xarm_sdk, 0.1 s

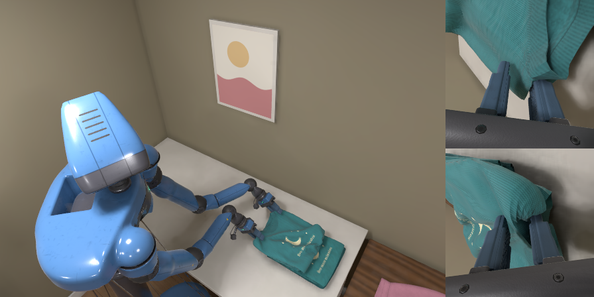R 560 130 875, 64 -33 -69, -50 50 -71, 26. L 698 274 877, 61 -47 -64, -46 45 -77, 26. Base. Camera 355 -794 2286, 5 77 -64, 99 -13 -8
right.set_servo_cartesian([560.4, 129.5, 875.1, -134.5, 8.6, -125.9])
right.set_gripper_position(238)
left.set_servo_cartesian([698.2, 273.8, 877.2, -129.7, 3.2, -130.4])
left.set_gripper_position(233)
base.move(0.0, 0.0, 0.0)

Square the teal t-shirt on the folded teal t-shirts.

right.set_servo_cartesian([557.5, 132.9, 875.7, -134.8, 8.6, -126.0])
left.set_servo_cartesian([695.8, 275.8, 876.7, -129.7, 3.2, -130.3])
base.move(0.1, -0.1, 0.0)
